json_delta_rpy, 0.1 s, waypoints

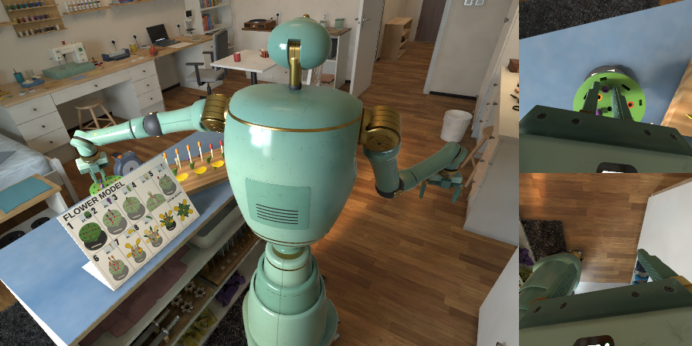R 350 -558 43, 0 -1 -100, 0 -100 1, 110. L 20 816 147, 13 17 -98, 76 -66 -1, 23. Base. Camera -783 -187 876, 78 27 -57, 29 -95 -5

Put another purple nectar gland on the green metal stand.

{"right": {"position": {"x": 0.0, "y": 0.4, "z": 0.2}, "rotation": {"roll": 0.0, "pitch": 0.3, "yaw": 0.1}}, "left": {"position": {"x": 0.3, "y": 0.6, "z": 0.0}, "rotation": {"roll": -0.2, "pitch": 0.3, "yaw": -0.3}, "grip": 0.24}, "base": {"forward": 0.1, "left": -0.1, "turn_left": -0.1}}
